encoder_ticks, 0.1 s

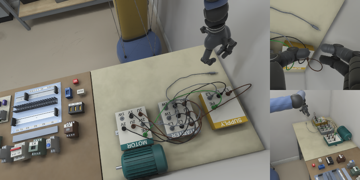R joints 94 12 -102 84 -59 -4 60, 890 164 175, 25 28 -93, -24 95 22, 23, tips 0 -24 159, 15 22 160, -15 21 160. Torso joints 810. Camera 1202 -289 846, -40 4 -92, 31 95 -9
3112,2186,883,3000,1380,1998,2725,23,0,-24,159,15,22,160,-15,21,160,810

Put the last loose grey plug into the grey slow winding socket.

3145,2110,817,2922,1342,2104,2483,23,0,-25,159,15,22,161,-15,22,160,809
